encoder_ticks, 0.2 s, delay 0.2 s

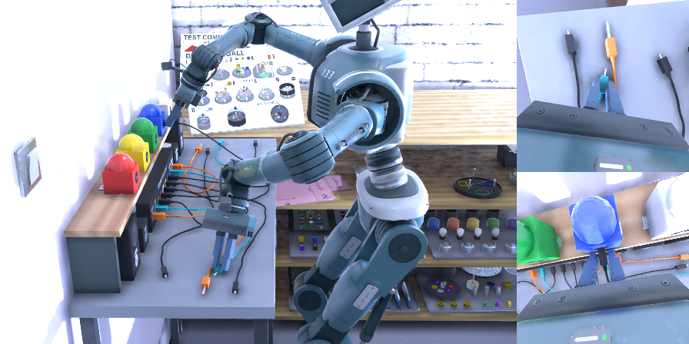R joints 108 36 -104 104 -106 72 -108, 548 -134 191, 51 0 -86, -1 -100 0, 21. L joints 95 65 -124 125 51 -86 136, 379 367 15, 20 46 -86, 92 -40 0, 12. Torso joints 400. Base. Camera 271 1647 780, 1 -92 -39, -100 -1 -1
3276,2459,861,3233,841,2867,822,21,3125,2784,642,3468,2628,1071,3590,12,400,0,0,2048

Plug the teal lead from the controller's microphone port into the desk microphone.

3305,2473,875,3265,864,2906,848,21,3167,2809,663,3517,2644,1051,3518,0,400,0,0,2048
